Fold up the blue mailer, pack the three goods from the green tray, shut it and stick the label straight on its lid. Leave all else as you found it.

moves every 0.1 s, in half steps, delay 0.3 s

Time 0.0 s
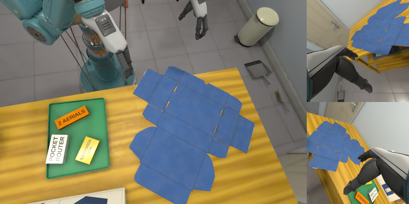C570 R487601317500600500560500420096t515488623i521606624m504606625e428608349 L556622375500600500440500580096t515512623i521394624m504394625e527605459

hold
B500503497
B500510489
B500520478
B500530467
B500539457
B501546449
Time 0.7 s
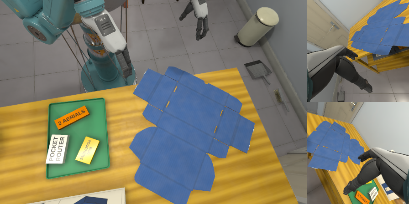C570 R487601318500600500558500419096t515488623i521606624m504606625e428608350 L558622374500600500442500581096t515512623i521394624m504394625e529605458

B501553441
B502559435
B502563430
B503566427
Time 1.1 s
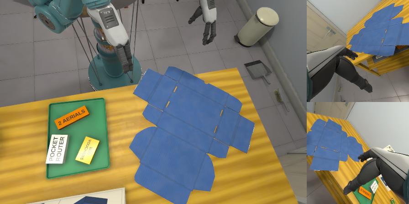C570 R489601323500600500546500411096t515488623i521606624m504606625e434608361 L567622369500600500454500589096t515512623i521394624m504394625e547605456

B503567425
B503567425
B503565427
B502562431
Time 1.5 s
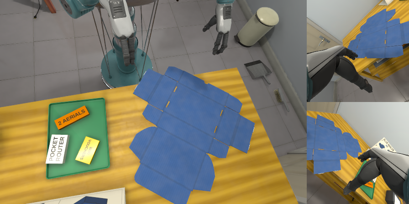C570 R493601330500600500526500403096t515488623i521606624m504606625e447608379 L579622358500600500474500597096t515512623i521394624m504394625e578605448

B502557436
B501552442
B501545450
B501537459
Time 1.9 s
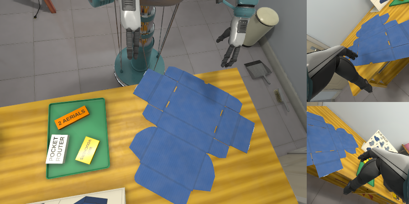C570 R499601336500600500504500400096t515488623i521606624m504606625e465608394 L589622345500600500496500600096t515512623i521394624m504394625e608605432

B500528469
B500518479
B500508490
hold
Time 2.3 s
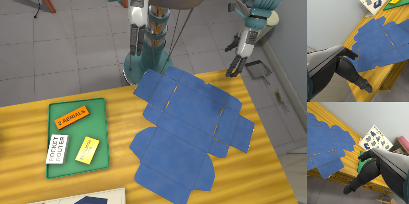C570 R503601339500600500490500401096t515488623i521606624m504606625e479608402 L593622334500600500510500599096t515512623i521394624m504394625e626605417

hold
hold
hold
hold
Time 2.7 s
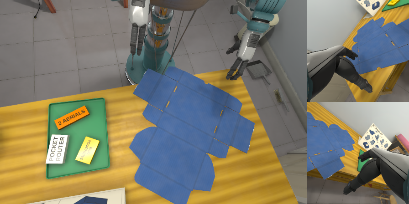C570 R503601339500600500487500401096t515488623i521606624m504606625e483608403 L593622332500600500513500599096t515512623i521394624m504394625e630605413

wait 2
Rt509505502i500504498m500501500
Rt540530500i501512494m500511498
Rt558560485i504528483m500526493
Rt547584464i505535474m500534486
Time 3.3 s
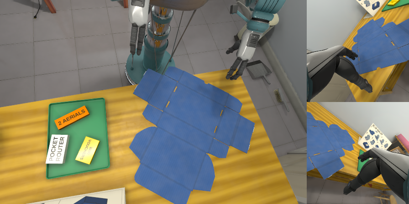C570 R503601339500600500487500401096t515488623i521606624m504606625e483608403 L593622333500600500513500599096t515512623i521394624m504394625e630605413

Rt506587453i505528476m500530483
Rt482560464i502514487
Rt482527484m500509492
Rt489507498i501500499m501500500
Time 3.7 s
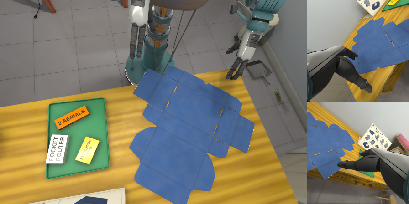C570 R504601339500600500487500401073t575543611i524629611m504632619e483608403 L594622333500600500513500599096t515512623i521394624m504394625e630605413

Rt493497507i502493507m501471517
Rt489489514i502481516m501414511
Rt483483515i502474519m501397467
Rt479484511i501481513m501428440
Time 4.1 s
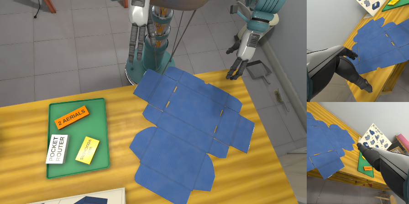C570 R504601339500600500487500401030t561600576i526642599m504649606e483608403 L594622333500600500513500599096t515512623i521394624m504394625e630605413

Rt484489505i501489506
Rt490496501i500492503
Rt497496500m500501494
Rt500497501 L500500498
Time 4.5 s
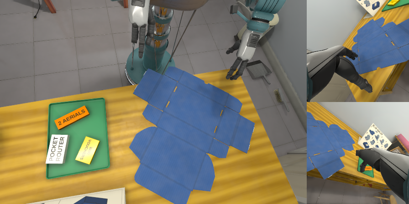C570 R504601339500600500487500401000t541585593i529618618m505541585e483608403 L594622333500600500513500599096t515512623i521394624m504394625e630605413

R495514488496486498500t501497501e468506505 L503502470502494500500
R487536471492466497500e423510514 L506504427504488500500
R480550460487454495500t500499500e391506519 L508506399506484501500
R479554454487452495500e383494516 L509506392506482501500
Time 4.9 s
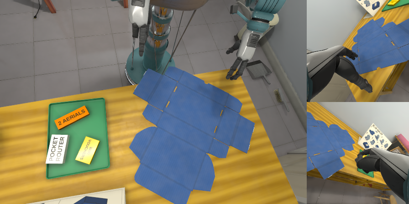C570 R504601339500600500487500401000t533580594i529610621m506540564e483608403 L594622332500600500513500599096t515512623i521394624m504394625e630605413

R483552454487452493500e399488515 L511506394506482499500
R485552451487450493500 L511504394504482500500
R485552449487450493500 L509506392504482500500
R484552445485450493500 L509506391504482500500
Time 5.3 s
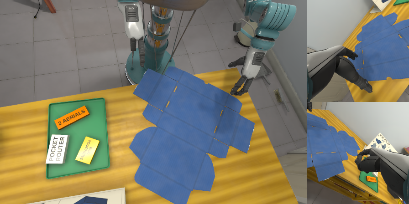C570 R500610332503600493516493401000t533578595i529610621m506541564e463608406 L595623314499600504503496600096t515512623i521394624m504394625e625605396

R486552443485452493500 L511506390504482500500
R488550441485452493500 L511506392504482500500
R492546445489460495500 L511506396504484500500
R495542452492474497500 L512506400502490500500
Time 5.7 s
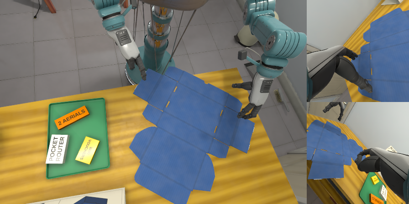C570 R498621321511599487549483414000t533578595i529610621m506541564e450605407 L597624292499600509489491599096t515512623i521394624m504394625e616598377

R500534466494486497500 L512506422500494500500
R502518484 L508502461
R502504496500498500500
hold
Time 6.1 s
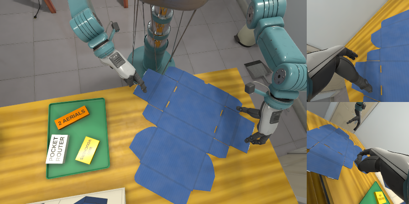C570 R496631310518597483570476433000t533578595i529610621m506541564e447600399 L599626270497599513479487597096t515512623i521394624m504394625e607584359

L500502500
R500504500 L500506498
R500516500e496516500 L500518500e498520500
R500534500e490532497 L500534500e496542498
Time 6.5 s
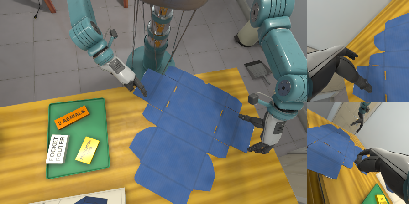C570 R496633307519597483572474435000t533578595i529610621m506541564e448599397 L600626265497599512478488597096t515512623i521394624m504394625e605579355

R500550500e488542497 L500552500e496556498
R500556498e490542497 L500556498e496556498
R500548500e490542497 L500548500e498554498
R500540500e490542497 L500540500e498554498
